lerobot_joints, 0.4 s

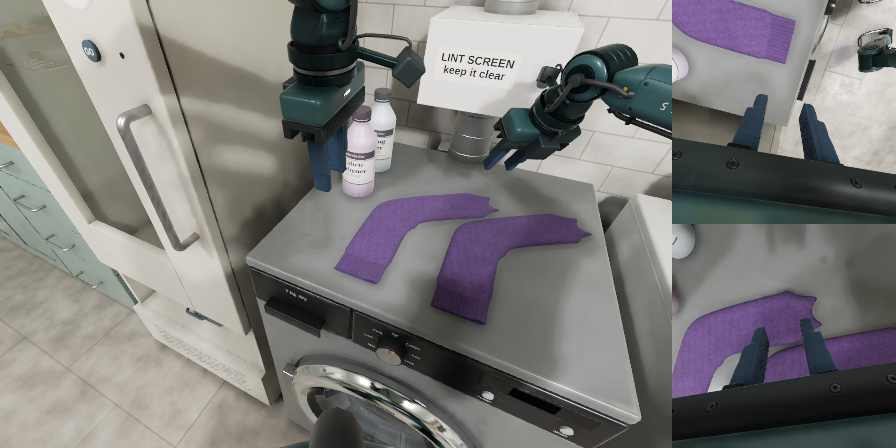R joints 96 48 -93 73 -91 65 21, 647 -309 971, 45 13 -88, 10 -99 -9, 34. L joints 137 6 -127 83 -40 70 -61, 472 8 1058, 8 -4 -100, -90 43 -9, 34. Torso joints 338. Base. Head 0 41. Camera 114 0 1275, 76 0 -65, 0 -100 0
{"right_j1.pos": 96.5, "right_j2.pos": 47.6, "right_j3.pos": -93.0, "right_j4.pos": 72.7, "right_j5.pos": -91.3, "right_j6.pos": 65.3, "right_j7.pos": 21.3, "right_grip.pos": 31, "left_j1.pos": 136.8, "left_j2.pos": 5.7, "left_j3.pos": -127.2, "left_j4.pos": 83.4, "left_j5.pos": -40.4, "left_j6.pos": 70.0, "left_j7.pos": -61.3, "left_grip.pos": 31, "t1.pos": 338.2, "forward.pos": 0.0, "left.pos": 0.0, "turn_left.pos": 0.0, "pan.pos": 0.1, "tilt.pos": 40.6}

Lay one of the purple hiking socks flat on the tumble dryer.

{"right_j1.pos": 95.7, "right_j2.pos": 47.5, "right_j3.pos": -93.0, "right_j4.pos": 72.2, "right_j5.pos": -91.4, "right_j6.pos": 64.5, "right_j7.pos": 20.9, "right_grip.pos": 31, "left_j1.pos": 132.5, "left_j2.pos": 4.1, "left_j3.pos": -128.8, "left_j4.pos": 85.4, "left_j5.pos": -43.6, "left_j6.pos": 64.1, "left_j7.pos": -58.7, "left_grip.pos": 31, "t1.pos": 338.2, "forward.pos": 0.0, "left.pos": 0.0, "turn_left.pos": 0.0, "pan.pos": 0.1, "tilt.pos": 40.6}
